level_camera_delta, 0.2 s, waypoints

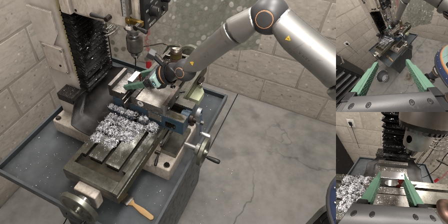R -119 703 802, -76 53 38, 44 -1 90, 54. L 210 453 136, -38 55 75, 92 21 32, 80. Camera 1755, 0 73 68, 100 -1 0

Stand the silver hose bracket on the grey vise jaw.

R500493500500500500490 L500500500
